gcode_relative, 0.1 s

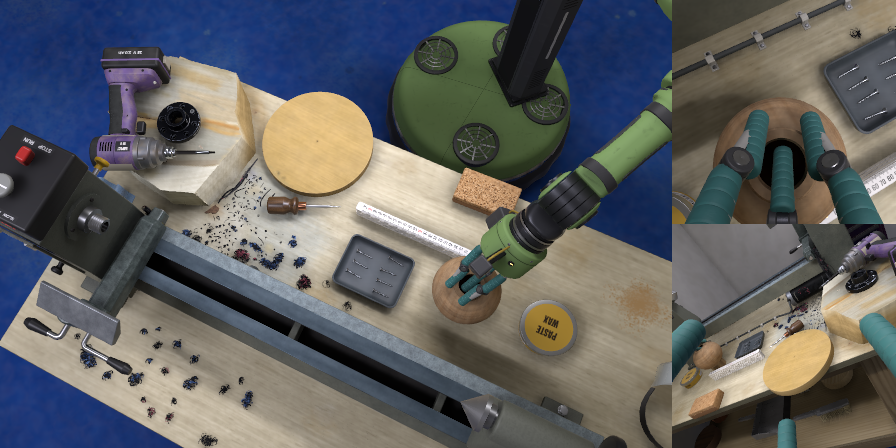R 455 -24 1122, 62 78 -7, 78 -63 -1, 102. L 439 668 982, 65 17 -74, 58 -74 34, 26. Camera 637 826 1991, -4 -31 -95, -95 32 -6

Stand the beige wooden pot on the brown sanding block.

T2 G91 G1 X0.8 Y0.0 Z-1.0 A0.6 B-2.2 C0.0 S19.5
